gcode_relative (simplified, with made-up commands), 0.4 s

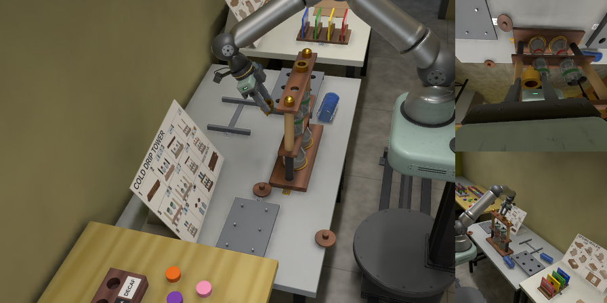R 512 173 296, -49 -6 -87, 13 -99 0, 41. Camera 178 1348 1217, 28 -69 -67, -95 -30 -8

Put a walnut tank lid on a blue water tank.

G91 G1 X-9.4 Y-6.1 Z92.8 A0.1 B0.1 C3.0 S30.7
